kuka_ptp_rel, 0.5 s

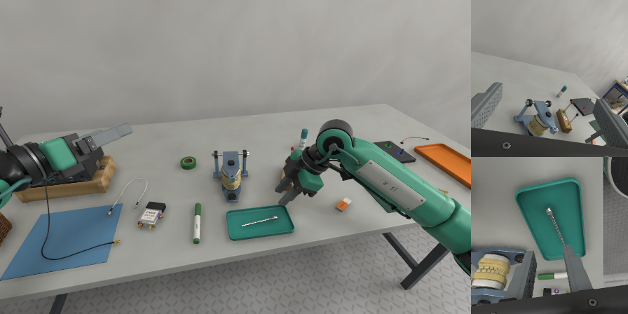R joints 53 47 -43 115 -98 91 -33, 545 -185 112, 11 42 -90, -99 4 -10, 33. L joints 30 39 -5 133 -121 57 32, 566 200 321, 77 -63 -7, -56 -73 39, 110. Torso joints 598. Camera 141 -10 554, 80 -9 -60, -12 -99 0

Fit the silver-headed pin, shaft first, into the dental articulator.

R: PTP_REL {A1 2.91, A2 -4.15, A3 -6.80, A4 -4.97, A5 -1.40, A6 7.36, A7 -6.59}
